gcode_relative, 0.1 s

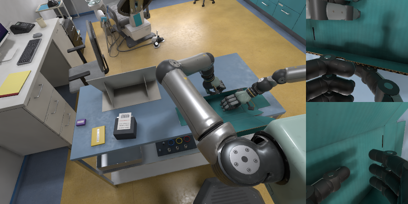R 490 -6 29, 0 74 -67, -2 67 74, 27, tips 0 -19 142, 23 26 146, 0 25 147, -23 26 147. L 586 40 75, 1 -34 -94, -1 94 -34, 0, tips 0 0 146, 23 -11 108, 0 -11 108, -23 -11 108. Base. Camera -43 410 893, 62 1 -78, -14 -98 -13

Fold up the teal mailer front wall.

T1 G91 G1 X0.0 Y0.0 Z0.0 A0.0 B0.0 C0.0 S71.6
T2 G91 G1 X-7.7 Y5.9 Z-1.9 A0.0 B0.0 C0.0 S0.4
